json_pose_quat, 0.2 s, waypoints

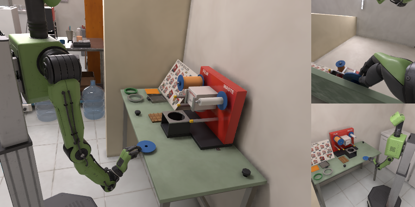R 410 -176 14, 100 4 0, 0 0 100, 0, tips 15 40 124, 23 54 126, 6 54 125, -10 40 63. Base. Camera -168 -953 775, 58 68 -44, 78 -62 8
{"arm": {"position": [0.410, -0.176, 0.014], "rotation": [0.491, 0.490, 0.509, 0.510], "gripper": 0.000, "thumb": [0.015, 0.040, 0.124], "index": [0.023, 0.054, 0.126], "middle": [0.006, 0.054, 0.125], "ring": [-0.010, 0.040, 0.063]}, "base": [0.000, 0.000, 0.000]}

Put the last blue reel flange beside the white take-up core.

{"arm": {"position": [0.411, -0.176, 0.019], "thumb": [0.017, 0.056, 0.118], "index": [0.022, 0.043, 0.122], "middle": [0.005, 0.047, 0.121], "ring": [-0.010, 0.040, 0.061]}}
